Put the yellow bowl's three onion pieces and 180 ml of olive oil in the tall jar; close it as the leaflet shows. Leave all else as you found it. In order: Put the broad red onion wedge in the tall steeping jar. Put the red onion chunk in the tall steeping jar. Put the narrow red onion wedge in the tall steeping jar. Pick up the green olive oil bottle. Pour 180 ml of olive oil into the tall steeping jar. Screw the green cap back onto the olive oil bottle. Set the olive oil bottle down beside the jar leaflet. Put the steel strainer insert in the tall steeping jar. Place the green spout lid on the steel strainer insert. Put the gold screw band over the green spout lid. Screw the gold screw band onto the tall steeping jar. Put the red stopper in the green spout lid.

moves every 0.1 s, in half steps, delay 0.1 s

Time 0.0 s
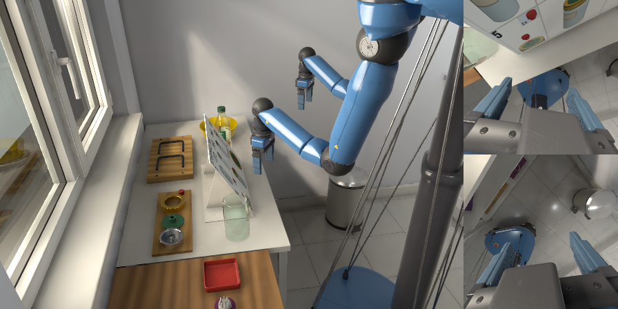C530 R575674654500600500550500587094e616640590 L518685541500600500550500587094e568646482

hold
R504500507 L507494496501502502500
R511502519 L519486489504504505500
R521504537 L536472478507506512500
R530504558 L551458468511508517500
R538500567 L563452463513510518500
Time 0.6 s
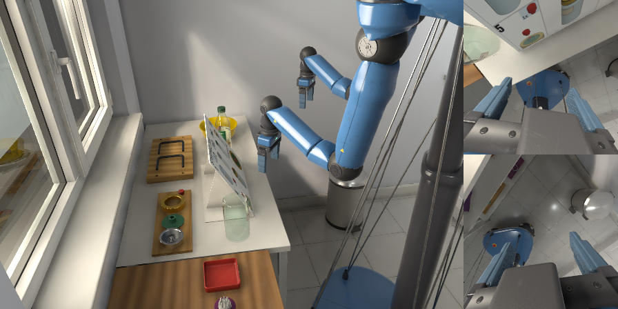C530 R578675660500600500550500587094e617640592 L523681537494600504553500585094e573647477

R541496567 L564450462512512521500
R535494557 L554458468510510518500
R525494539 L538470476507508512500
R512496521 L520484486505504506500
hold
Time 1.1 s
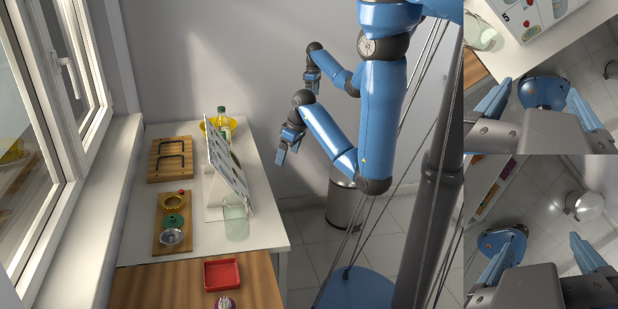C530 R588674675500600500550500587094e618635603 L537670528479597515561500580094e587648459

L500500500
R500500500
hold
B501499502
B505496508
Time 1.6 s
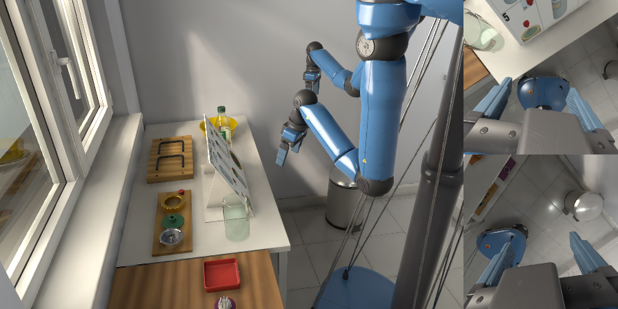C530 R588674675500600500550500587094e618634603 L538670528479597516560500580094e587647457

B511492516
B517488524
B521485531
B526482538
B529479544
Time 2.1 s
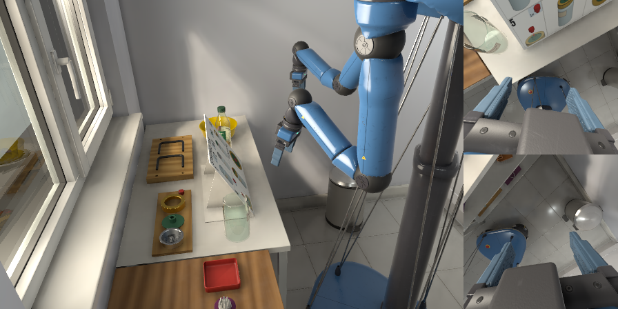C530 R569674680500600500542500591094e607634610 L532670529478596514553500585094e587647462

B532477548
B535476552
B537475554
L497500500 B538474556
B538474556
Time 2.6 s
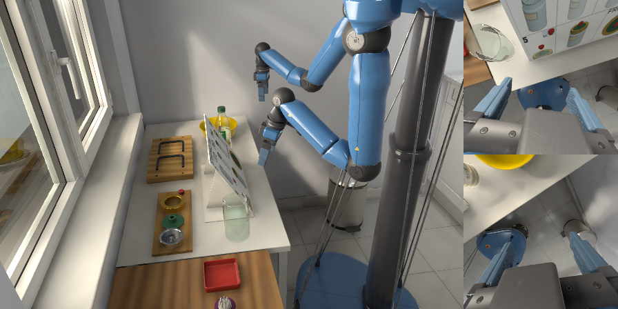C530 R524674686500600500523500597094e576634624 L517670531476596510536500593094e585647476

B538474556
B536475554
B534477551
B531479546
B527481541
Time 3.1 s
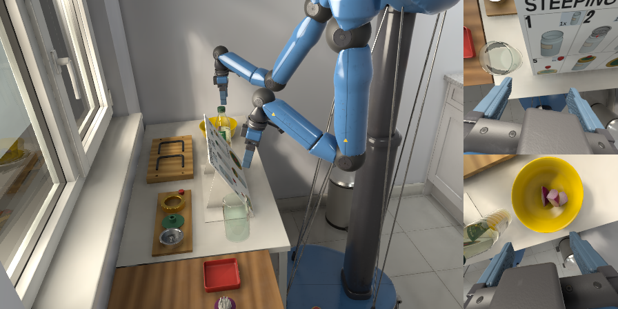C530 R475675683500600500503500600094e539634633 L501670529474597504515500599094e579647489

B523483535
B519486529
B514490521
B509493513
B503497505
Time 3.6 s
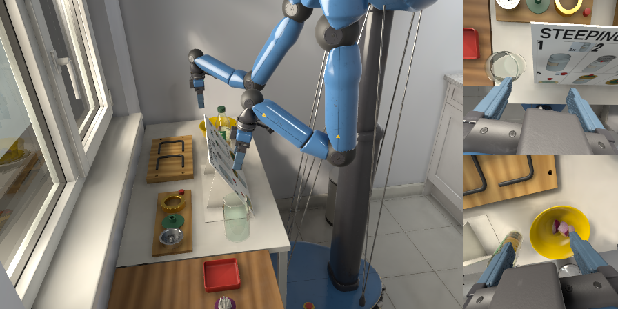C530 R450675676500600500491500600094e517634634 L493670527474597501504500600094e575647497

hold
hold
hold
hold
R496502501
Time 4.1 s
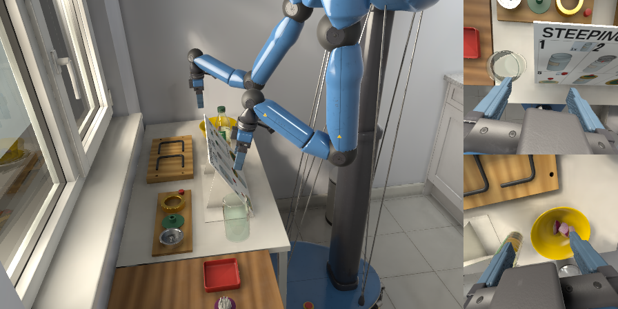C530 R450674676500600500491500600094e515634634 L494669526474596501504500600094e575647497

hold
hold
hold
hold
R502502499 L502502499
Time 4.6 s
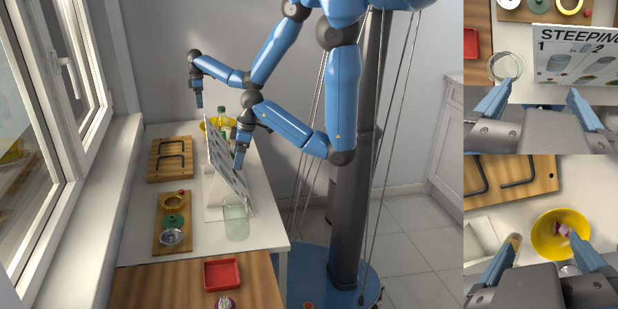C530 R449674676500600500491500600094e515634634 L493670527474597501504500600094e575647497

R500514500e500514500 L500514500e500514500
R500526500e500528500 L498526501e500528500
R500526500e500530500 L500526500e498530501
R498516501e498518501 L500514500e498518501
R500504500
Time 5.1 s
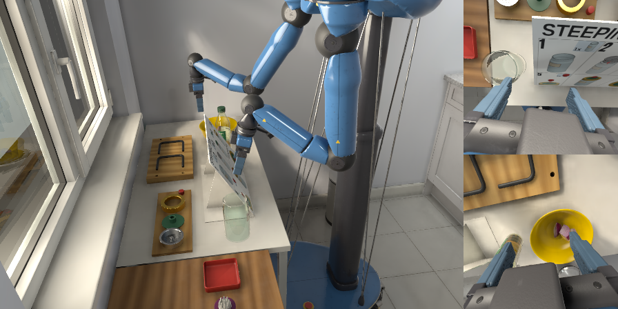C530 R449679676500600500491500600094e515639634 L493675527474597501504500600094e575652497

hold
hold
hold
R500500500500500500464 L500502497
R503504503498506501500 L501504486500498497500
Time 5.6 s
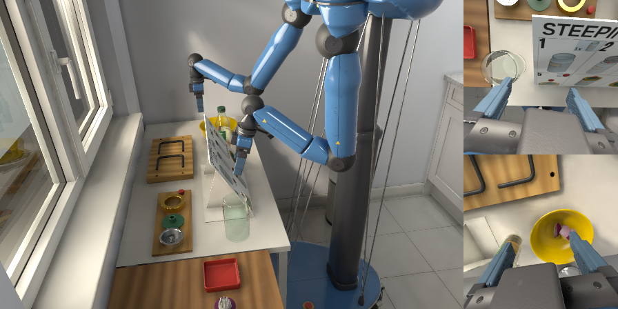C530 R450679676500600500491500600094e515640634 L493675527474597501504500600094e575653497

R508506506497512503500 L504510468500494494500
R516510510497520503500 L509516443501490492500
R523514515495526504500 L514522423500486487500
R527518517494530505500 L515526409500484484500
R528520518494534505500 L516526403500482484500
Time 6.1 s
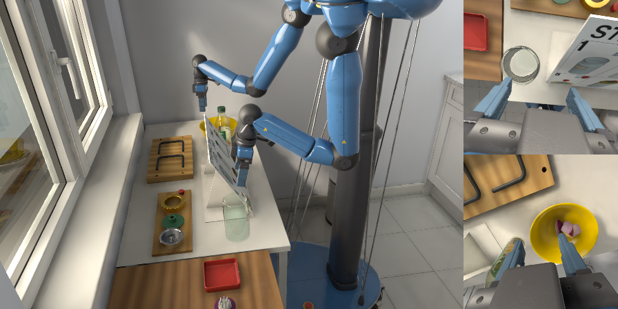C530 R453682678497600497508504600058e518641635 L495679512482598500495499600094e578652499

R528522521494536505500 L517528402500482484500
R529524522494536505500 L517528399501484486500
R531524524494534505500 L517530402501484486500
R531524524494534505500 L517532402501486489500
R530524527494536502500 L518536404501492492500
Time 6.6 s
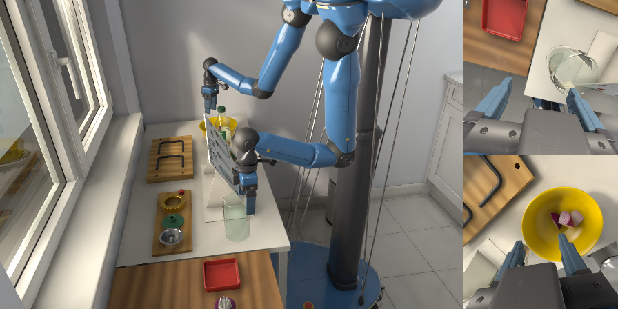C530 R462689685490599493541511591058e525644636 L499687485496600501479499598094e576653504

R529524528496536501500 L518542406498494494500
R526524522495534504500 L516542413
R521522519495534504500 L515540422
R518520516495534504500 L511530441499500498500
R517518514495534504500 L508518462
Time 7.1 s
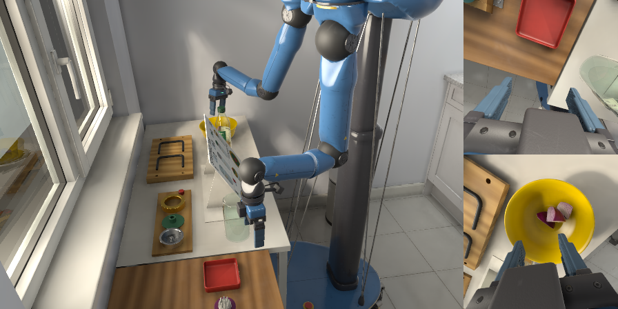C530 R469695691484598492568517571058e531645636 L504699462500600501475499597094e571653504

R516518513495536504500 L503508482
R512518511494536502500 L500502494
R512518511493534504500
R511518509494534505500
R512518508495536504500
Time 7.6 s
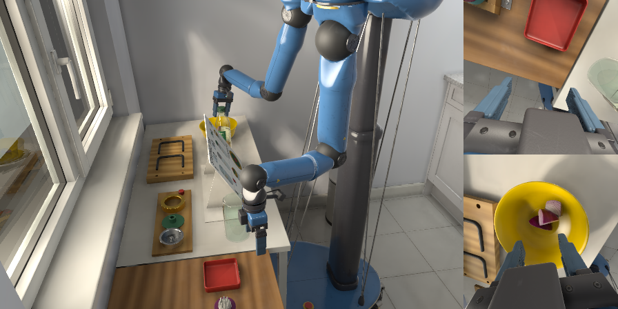C530 R473701694478597493587523543058e534647636 L505700458500600500475500597094e569653504

R512520508495534504500
R509528508495532504500
R509536508495528504500
R507538505497516503500
R503534500
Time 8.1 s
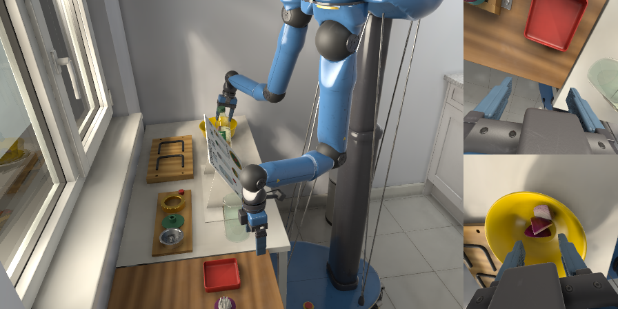C530 R475709696473596496595527514058e538648634 L505700458500600500475500597094e569653504

R500518500
hold
R499500498
hold
hold
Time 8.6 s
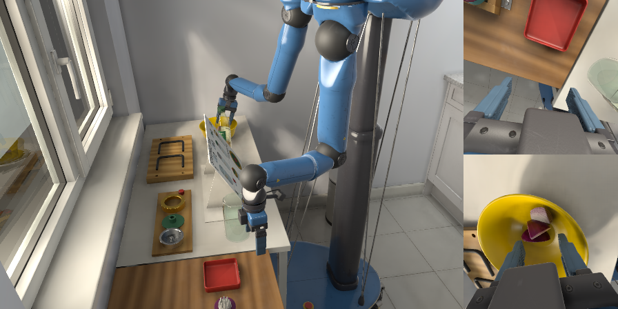C530 R475712696473596496595528514058e538648634 L505700458500600500475500597094e569653504

R501500502496500498500
R500502503490500498500
R497506505483500499500
R494510508476500496500
R491516505476500496500
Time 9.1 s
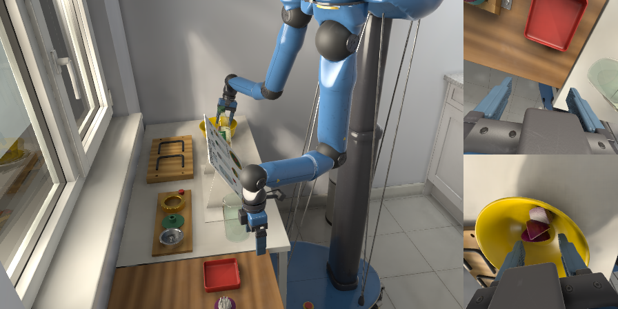C530 R475714697474596486596527511058e535646638 L505700458500600500475500597094e569653504

R490522501482500497500
R492532494489500499500
R491538489
R490536488
R492528491502500499500
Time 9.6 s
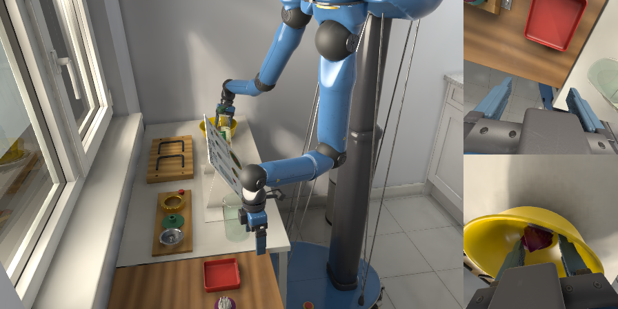C530 R472722696476593474596527507058e529640648 L505700458500600500475500597094e569653504

R496516495
hold
hold
R503500500500500500497
R500500500500500500497
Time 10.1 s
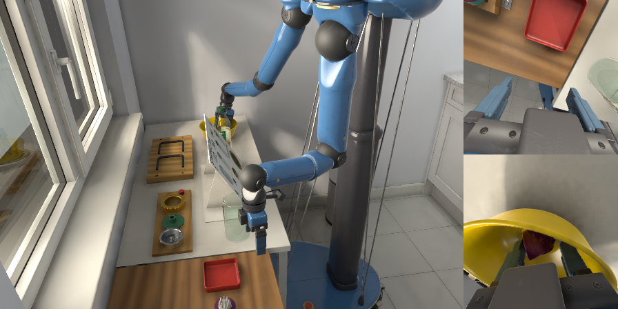C530 R471725695476594475596527508058e527639649 L505700458500600500475500597094e569653504

R500498500
R500498500
R500500500500500500497
R500500500
R500500500500500500497
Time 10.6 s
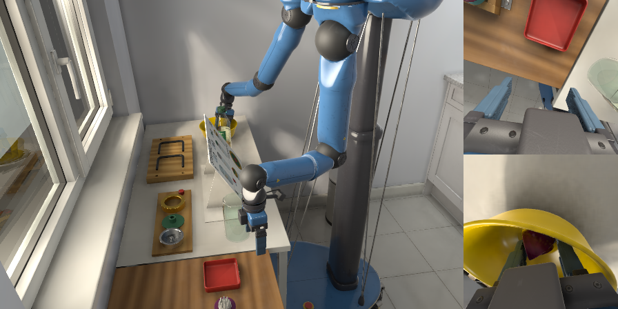C530 R471725695476594475596527508052e527639649 L505700458500600500475500597094e569653504

hold
R502500499500500500497
hold
R500500500500500500497
R500498500500500500497
R500498500500500500497
R500500500500500500497
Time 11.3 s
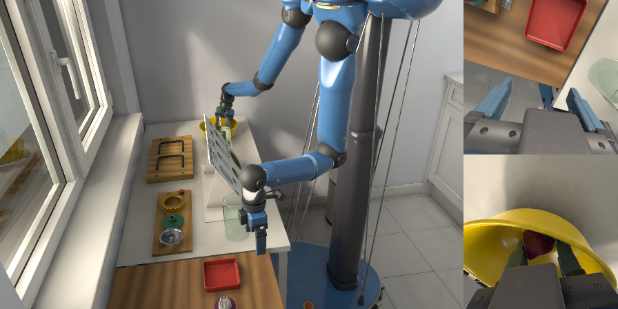C530 R471725695476594475596527508048e528639649 L505700458500600500475500597094e569653504

R500500500500500500497
R500498500500500500497
R501496502500500500497
R504484505500500500497
R507470505500500500497
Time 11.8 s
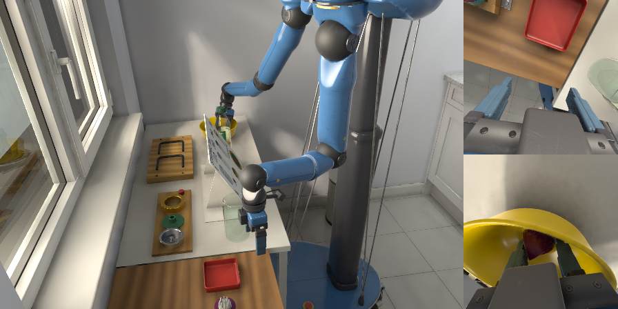C530 R471725695476594475596527508047e528639649 L505700458500600500475500597094e569653504

R505454493503494503497
R496440477505488506497
R486432452509480511497
R479428434512474514497
R475426424510470515497
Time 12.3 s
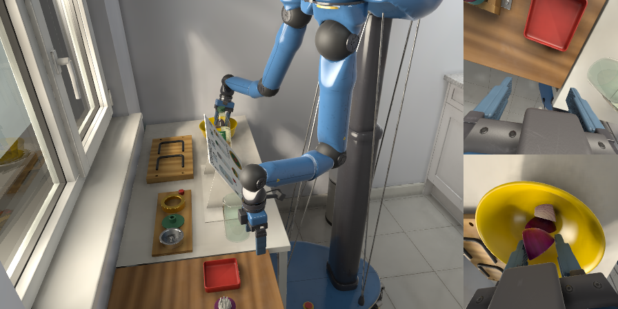C530 R471711690474594477594530517047e533645640 L505700458500600500475500597094e569653504

R475426424510470515497
R474426425512470514497
R474426425513468515497
R475426424511468517497
R476428421510470515497
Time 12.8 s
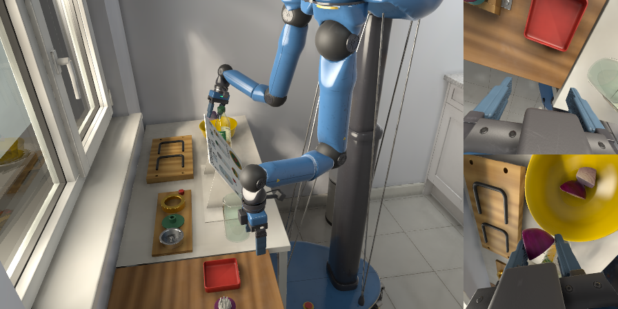C530 R464691670467592480580538547047e539650626 L505700458500600500475500597094e569653504

R479430419510470515497
R482432416510468515497
R488436414509466514497
R492438410509466514497
R500444406507466512497
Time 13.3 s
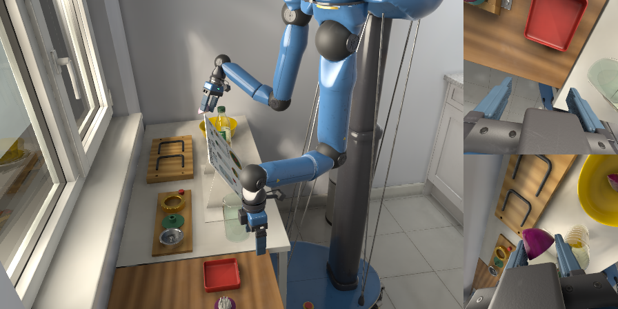C530 R459671647461590479556541572047e542652618 L505700458500600500475500597094e569653504

R506450404506466510497
R513460400505464509497
R520468397505464509497
R529476397502466509497
R536486397500466506497
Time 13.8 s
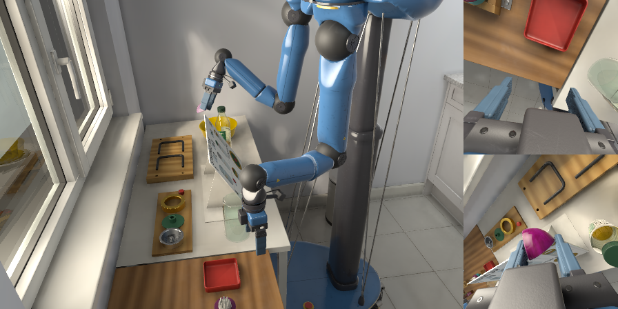C530 R461659620460587472525539589047e546653613 L505700458500600500475500597094e569653504

R542496397501468502497
R543502399503470500497
R541506400503470500497
R539510400504472499497
R536516400507474496497
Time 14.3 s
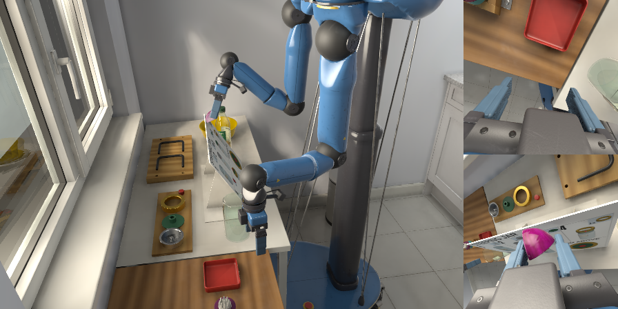C530 R472657591468587464496537593047e555653609 L505700458500600500475500597094e569653504

R533518396509476495497
R529522397509478495497
R527524399512480495497
R526526400513480494497
R523530400515482493497
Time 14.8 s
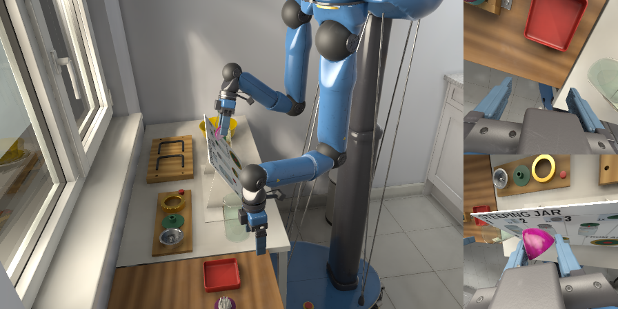C530 R480663563479592467477528593047e554653608 L505700458500600500475500597094e569653504

R521532401516484491500
R520532402516484491497
R519534401518486493500
R519534401518486493497
R517534402518486493497
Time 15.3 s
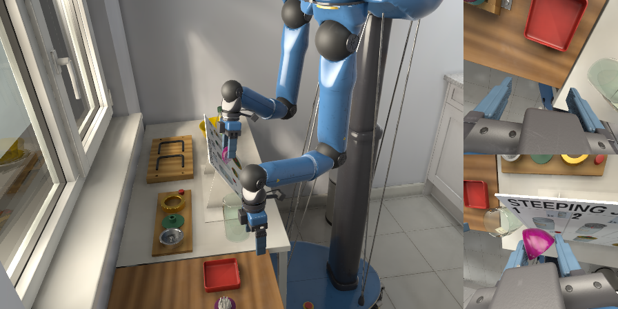C530 R486671536490597480464515592047e543652597 L505700458500600500475500597094e569653504

R516534403519486492500
R517532408518486493497
R516528416515488493497
R510520437512492495500
R505512459507494496497
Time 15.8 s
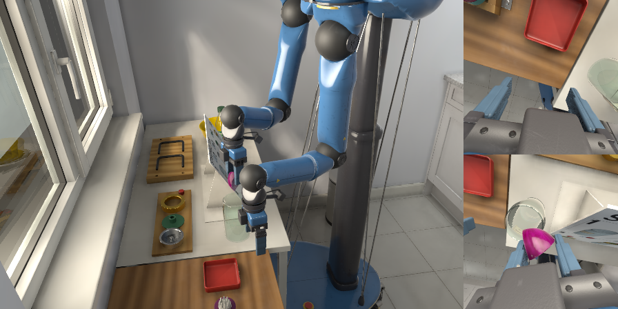C530 R491680510499600497452502588047e534645576 L505700458500600500475500597094e569653504

R503506479
hold
hold
hold
R500510500
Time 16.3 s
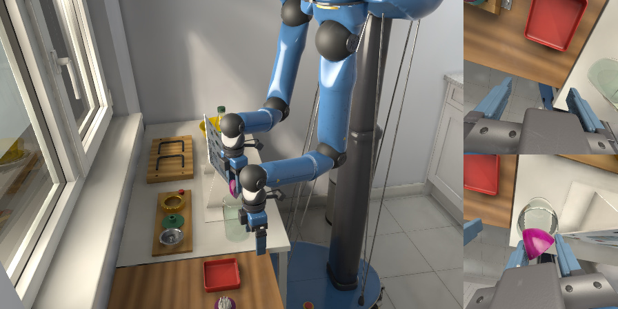C530 R492682505500600500450500587047e532642571 L505700458500600500475500597094e569653504

R502520499
R502530499
R500538500
R500534503
R501522502500500500510
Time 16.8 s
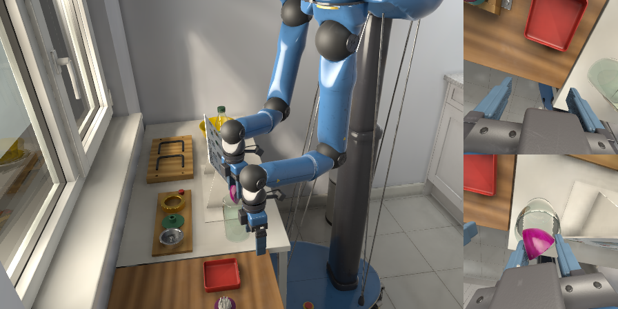C530 R492689504501600500450500587047e533642572 L505700458500600500475500597094e569653504

R500510500500500500506
hold
R500500500
hold
hold
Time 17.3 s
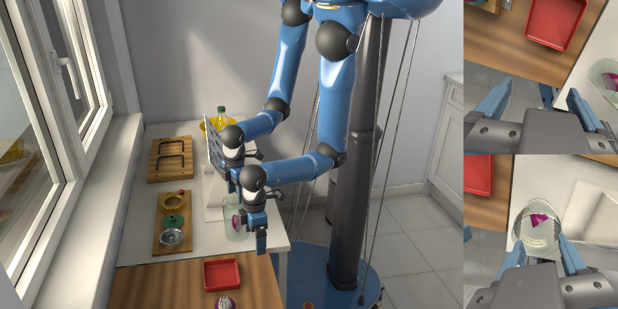C530 R492692504501600500450500587053e533643572 L505700458500600500475500597094e569653504

hold
hold
hold
R500486500
R500474506500502503500
R495470522498508507500
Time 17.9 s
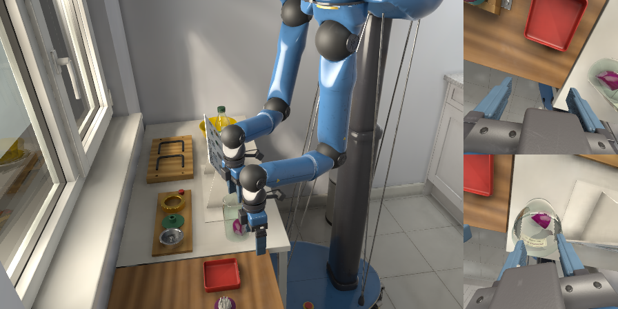C530 R492691505501600500450500587053e533643572 L505700458500600500475500597094e569653504

R489472543499514511500
R483470564500522516500
R480466579498528520507
R481462586498530523500
R480462588498530523500
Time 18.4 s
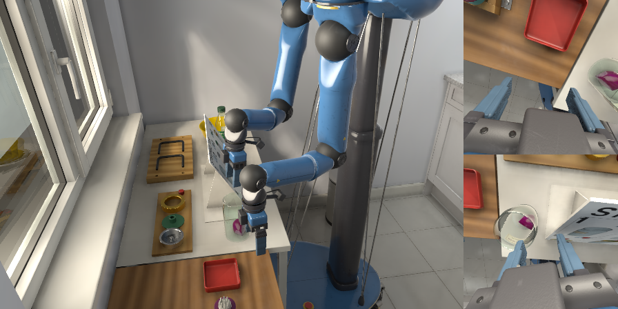C530 R488682518488599499465496594053e538648582 L505700458500600500475500597094e569653504

R478462589498530523500
R479460590500530521500
R479460590500532521500
R479462590498532523500
R480464595500532521500
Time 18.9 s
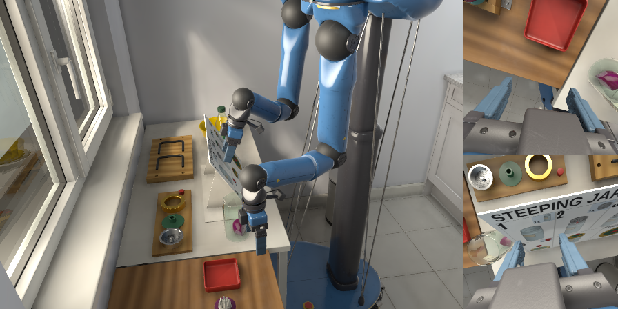C530 R483671543468595504495494600060e546652597 L505700458500600500475500597094e569653504

R483464598500534518500
R484466599499534517500
R484468602497534515500
R485470604499536514500
R489472606497538513500
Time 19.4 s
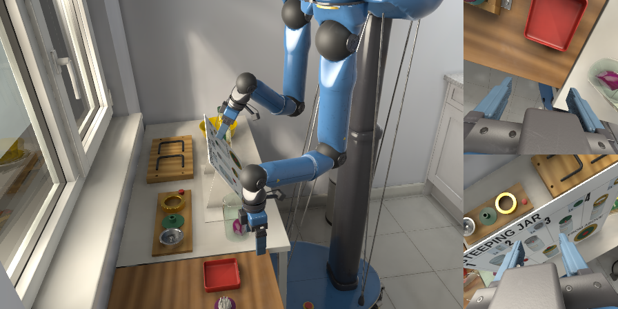C530 R479661571455588514527499596060e554653608 L505700458500600500475500597094e569653504

R492476609498538510500
R493478610498538507500
R495482609497536505500
R496486610494538502500
R496494610494538500500
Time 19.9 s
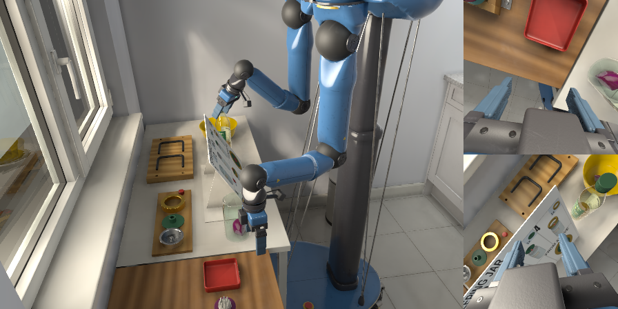C530 R477655601455585527559505580060e561653611 L505700458500600500475500597094e569653504

R496504608494538500500
R495514606492536499500
R494522604489536496500
R492532603488536495500
R493540600486534496500
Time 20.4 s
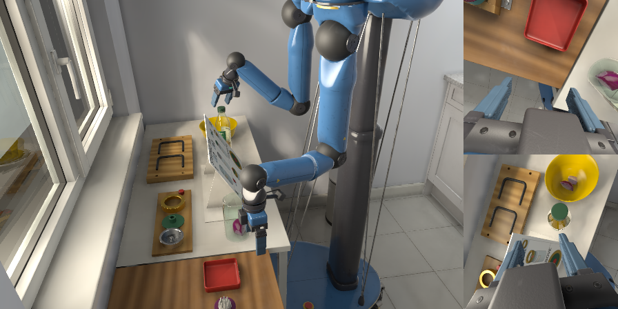C530 R477657631467588534584510554060e559653609 L505700458500600500475500597094e569653504

R491548599485534494500
R490556594485534494500
R489562590482532494500
R490566587482530494500
R488568586482530494500
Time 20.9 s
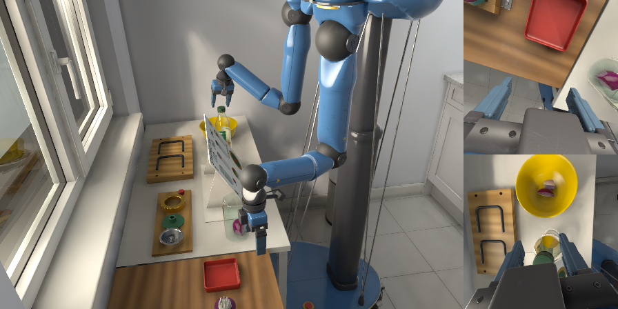C530 R475671657482595527597512522060e549653612 L505700458500600500475500597094e569653504

R488570583481530493500
R487572581481528493500
R486572580481528493500
R486572580482528494500
R487572578482528494500
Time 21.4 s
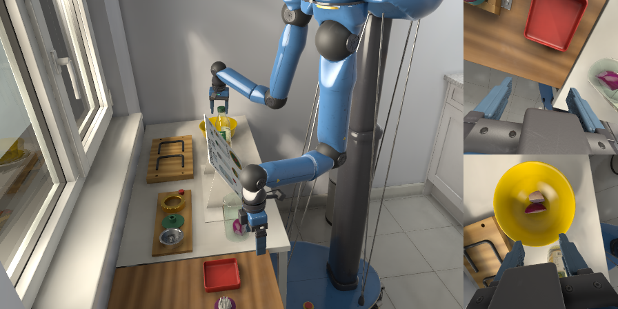C530 R472690680495599513600506492060e536650624 L505700458500600500475500597094e569653504

R488570567483524496500
R491568552487518497500
R495558528493510498500
R498542510
R498522501
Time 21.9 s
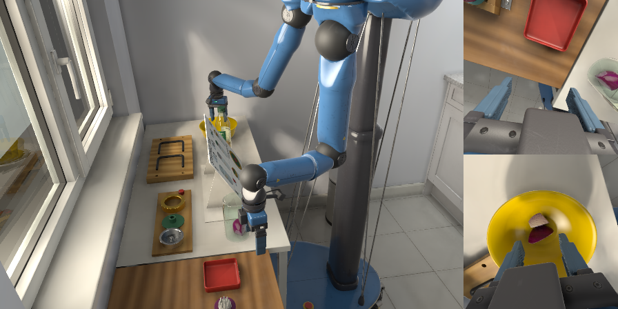C530 R470709696501600500596499473060e526643639 L504700458500600500475500597094e569653504

R499504498
hold
hold
R498506501506502500500
R500512503513504500500
